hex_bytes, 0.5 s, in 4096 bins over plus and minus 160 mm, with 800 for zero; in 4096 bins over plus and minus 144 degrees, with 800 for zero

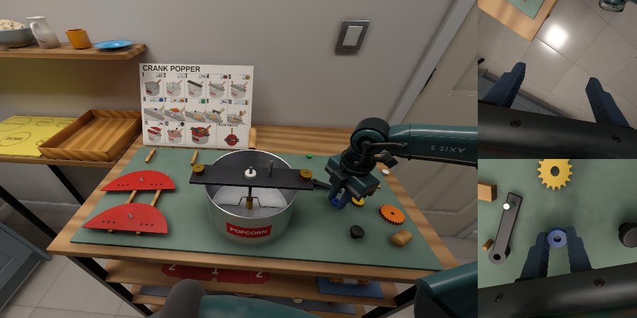R 266 434 334, 0 100 0, 36 0 -93, 23. L -427 278 160, 1 100 0, 31 0 -95, 78. Base. Head -13 41. Camera 1310, 0 65 76, 100 0 0

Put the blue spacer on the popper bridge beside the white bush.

66F7893087FF7FE791FFF8008008008008008004B1800800800800800
